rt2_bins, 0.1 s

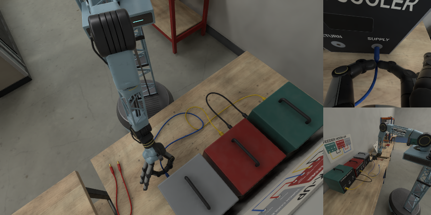R 842 88 937, 67 20 -71, 35 -93 7, 2, tips 0 -15 158, 30 123 158, 0 10 161, -30 123 158. Base. Camera 1019 142 1952, -47 1 -88, 22 97 -11

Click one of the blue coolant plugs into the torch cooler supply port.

0 129 128 128 128 128 128 254 128 130 127 128 126 129 128 126 126 128 126 130 128 128 128
